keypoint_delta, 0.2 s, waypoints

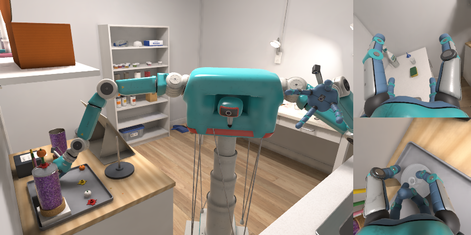R -586 642 911, -65 70 -30, 63 72 30, 9, tips 0 -39 123, 20 0 126, 0 -17 79, -19 0 126. L 376 185 614, -71 7 -70, -67 -34 66, 126, tips 0 73 123, 73 0 123, 0 -73 123, -73 0 123. Base. Camera 674, 0 34 94, 100 -1 0

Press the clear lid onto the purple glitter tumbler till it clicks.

R501500501503504501497498498t500500500i500500500m500500500r499500500 L499500500500500499500500499 B500500500
